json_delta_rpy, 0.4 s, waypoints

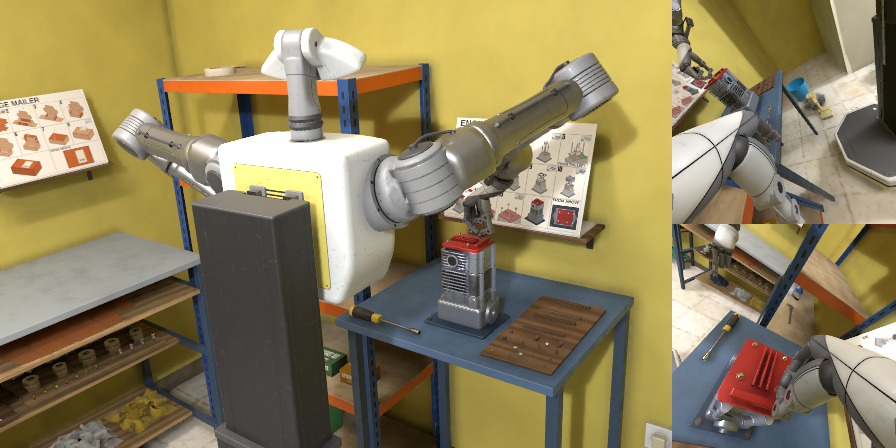R 617 -69 243, -5 -11 -99, 24 96 -12, 0, tips 18 42 123, 19 61 123, 6 47 75, -11 44 67. L 311 359 117, 0 0 -100, -30 95 0, 74, tips 9 10 133, 16 -112 134, 6 -47 81, -11 -43 72. Base. Camera -827 -788 817, 73 61 -31, 62 -78 -8

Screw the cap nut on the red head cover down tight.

{"right": {"position": {"x": -1.8, "y": 0.7, "z": -2.0}, "rotation": {"roll": -0.2, "pitch": -1.9, "yaw": -16.7}, "thumb": {"thumb_x": 0.9, "thumb_y": 7.0, "thumb_z": -2.6}, "index": {"index_x": 0.6, "index_y": -4.3, "index_z": -1.7}, "middle": {"middle_x": 0.0, "middle_y": 0.5, "middle_z": -0.6}, "ring": {"ring_x": 0.0, "ring_y": 0.0, "ring_z": -0.6}}, "left": {"position": {"x": 0.5, "y": 0.8, "z": -0.2}, "thumb": {"thumb_x": 0.0, "thumb_y": 0.2, "thumb_z": 0.3}, "index": {"index_x": 0.2, "index_y": -0.1, "index_z": 0.0}, "middle": {"middle_x": 0.0, "middle_y": 0.0, "middle_z": -0.1}, "ring": {"ring_x": 0.0, "ring_y": 0.0, "ring_z": -0.1}}, "base": {"forward": 0.0, "left": -0.2, "turn_left": 0.0}}
